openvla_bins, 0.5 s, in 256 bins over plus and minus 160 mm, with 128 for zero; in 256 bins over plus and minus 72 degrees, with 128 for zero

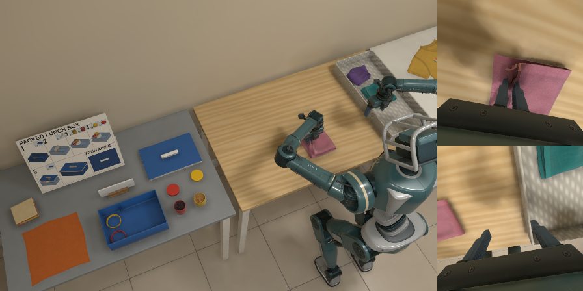R 789 -175 2035, 1 53 85, 92 -33 20, 84. L 474 -25 2103, 5 51 86, 91 -37 17, 10. Base. Camera 2601, -1 -53 -85

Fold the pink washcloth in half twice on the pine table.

128 128 128 128 128 128 196 158 82 80 127 124 130 12 128 128 128
